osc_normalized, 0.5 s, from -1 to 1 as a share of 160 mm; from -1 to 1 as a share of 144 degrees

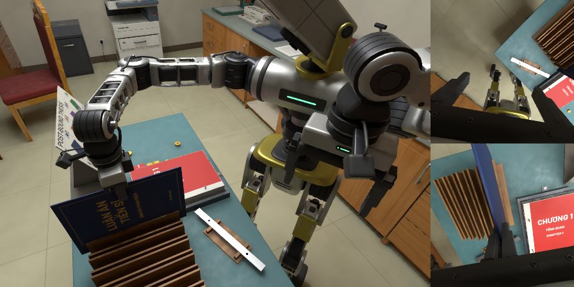R 490 -286 256, -3 2 -100, -54 -84 0, 2. L 383 128 433, 0 0 -100, 0 -100 0, 110. Base. Camera 707 123 755, -65 -41 -64, -54 84 1

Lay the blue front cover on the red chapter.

[-0.004, -0.008, 0.390, 0.005, 0.001, 0.003, 1.00, 0.000, 0.000, 0.000, 0.000, 0.000, 0.000, -1.00, 0.000, 0.000, 0.000]
